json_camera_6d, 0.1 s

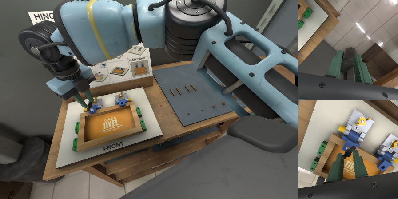R -227 8 409, 1 67 75, 48 -66 58, 20. L -397 95 154, 0 67 74, -63 57 -52, 25. Base. Head -26 48. Camera 422, 0 -67 -74
{"right": {"position": [-0.227, 0.008, 0.409], "rotation": [-0.877, -0.354, 0.325, 0.480, -0.656, 0.582], "gripper": 0.020}, "left": {"position": [-0.397, 0.095, 0.154], "rotation": [0.777, 0.469, -0.420, -0.630, 0.574, -0.523], "gripper": 0.025}, "base": [0.000, 0.000, 0.000], "head": [-0.455, 0.838]}

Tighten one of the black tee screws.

{"right": {"position": [-0.227, 0.008, 0.408], "rotation": [-0.997, -0.052, 0.051, 0.072, -0.745, 0.663], "gripper": 0.020}, "left": {"position": [-0.398, 0.095, 0.155], "rotation": [0.777, 0.469, -0.420, -0.630, 0.574, -0.523], "gripper": 0.025}, "base": [0.000, 0.000, 0.000], "head": [-0.452, 0.838]}
